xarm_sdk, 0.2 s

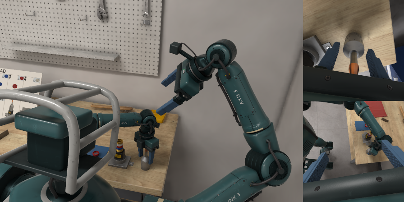R 322 -155 490, 15 67 -73, 94 12 31, 110. L 536 -49 60, 0 0 -100, -49 -87 0, 55. Base. Camera -321 -284 811, 86 22 -46, 27 -96 4
right.set_servo_cartesian([321.7, -155.1, 490.3, 157.2, -37.5, 111.9])
right.set_gripper_position(850)
left.set_servo_cartesian([536.3, -49.5, 60.0, -179.9, 0.0, -29.7])
left.set_gripper_position(429)
base.move(0.0, 0.0, 0.0)

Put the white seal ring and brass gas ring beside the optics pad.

right.set_servo_cartesian([321.6, -155.0, 490.4, 157.1, -37.5, 111.9])
left.set_servo_cartesian([536.1, -49.4, 82.3, -180.0, -0.8, -29.5])
left.set_gripper_position(465)
base.move(-0.2, 0.1, 0.0)
